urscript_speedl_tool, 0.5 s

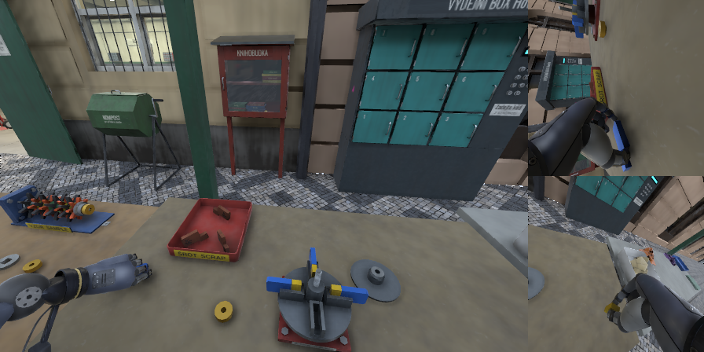R 448 290 173, 0 100 0, 77 0 64, 0, tips 15 37 124, 16 58 125, 7 45 63, -10 43 55, -22 42 51. L -357 508 363, -17 70 69, -97 -1 -23, 37, tips 15 -11 124, 15 -82 126, 6 -44 74, -10 -40 66, -21 -39 59. Base. Camera 1342, 0 48 88, 100 0 0

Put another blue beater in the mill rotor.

speedl(in_tool([0.000, 0.000, 0.000, 0.00, 0.00, 0.00]), a=5) # right
rq_move(255) # right
set_thumb([0.000, 0.000, 0.000]) # right
set_index([0.000, 0.000, 0.000]) # right
set_middle([0.000, 0.000, 0.000]) # right
set_ring([0.000, 0.000, 0.000]) # right
set_little([0.000, 0.000, 0.000]) # right
speedl(in_tool([0.004, 0.001, 0.004, 0.00, 0.00, 0.00]), a=5) # left
rq_move(211) # left
set_thumb([0.006, -0.065, -0.019]) # left
set_index([0.008, 0.067, -0.021]) # left
set_middle([0.000, 0.000, -0.007]) # left
set_ring([0.000, 0.000, -0.007]) # left
set_little([0.001, -0.001, -0.008]) # left
set_base([0.000, 0.000, 0.000])
